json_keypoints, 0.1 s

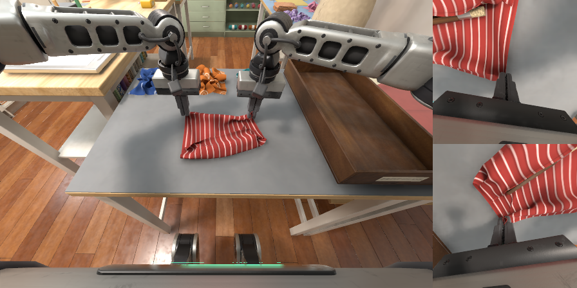R 475 -107 32, 0 3 -100, 4 100 3, 2. L 485 98 34, 0 -2 -100, 5 100 -2, 2. Base. Head 0 53. Camera 114 0 352, 61 0 -80, 0 -100 0
{"right": {"points": [475.3, -110.7, 152.1, 474.7, -118.5, 31.8, 475.6, -96.3, 32.4]}, "left": {"points": [485.4, 100.6, 153.6, 485.8, 108.8, 33.4, 484.7, 87.1, 33.9]}, "base": [0.0, 0.0, 0.000], "head": [0.001, 0.920]}

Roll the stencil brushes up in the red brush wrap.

{"right": {"points": [489.0, -109.8, 146.4, 489.0, -118.5, 26.3, 489.8, -96.8, 26.6]}, "left": {"points": [499.8, 100.2, 147.8, 500.3, 110.3, 27.6, 499.3, 86.2, 28.0]}}
